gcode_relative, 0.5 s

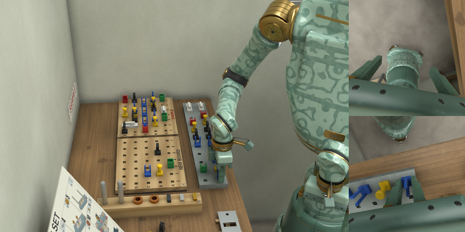R 246 -310 834, 0 0 -100, 80 60 0, 21. L 346 43 899, 0 0 -100, 0 -100 0, 110. Base. Camera 1315 165 1774, -73 -45 -52, -52 85 0

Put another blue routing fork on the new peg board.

T1 G91 G1 X0.8 Y-3.9 Z44.5 A0.0 B-0.1 C-1.8 S0.0
